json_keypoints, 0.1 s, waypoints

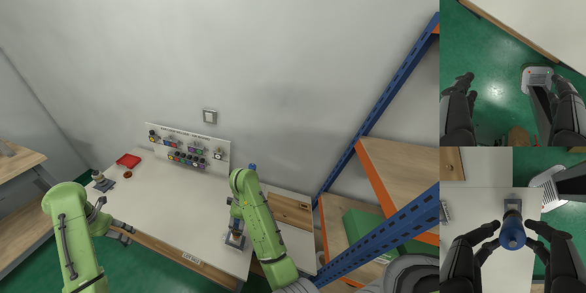R 423 -125 213, -1 0 -100, -90 45 0, 40, tips 18 -28 147, 18 28 146, -18 28 147, -18 -28 146. L 394 354 251, 0 0 -100, 0 -100 0, 126, tips 18 74 147, 18 -74 147, -18 -74 147, -18 74 147. Base. Camera 118 -10 858, 78 -9 -62, -12 -99 0
{"right": {"points": [423.2, -124.8, 332.7, 449.3, -138.4, 212.6, 395.8, -111.7, 212.8], "thumb": [18.2, -28.0, 146.8], "index": [18.4, 27.8, 146.4], "middle": [-18.4, 27.9, 146.9], "ring": [-18.4, -28.1, 146.3]}, "left": {"points": [394.2, 354.3, 371.3, 394.1, 281.2, 251.4, 394.1, 427.3, 251.3], "thumb": [18.4, 74.0, 146.6], "index": [18.4, -74.1, 146.5], "middle": [-18.4, -74.1, 146.5], "ring": [-18.4, 74.1, 146.5]}, "base": [0.0, 0.0, 0.000]}

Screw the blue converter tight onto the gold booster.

{"right": {"points": [423.2, -125.1, 332.4, 451.9, -119.2, 212.2, 393.4, -132.3, 212.6], "thumb": [18.1, -27.9, 146.8], "index": [18.4, 27.7, 146.4], "middle": [-18.4, 28.5, 146.9], "ring": [-18.4, -27.9, 146.3]}, "left": {"points": [393.7, 354.1, 371.4, 393.6, 281.1, 251.4, 393.7, 427.2, 251.4]}, "base": [0.4, -0.1, 0.001]}
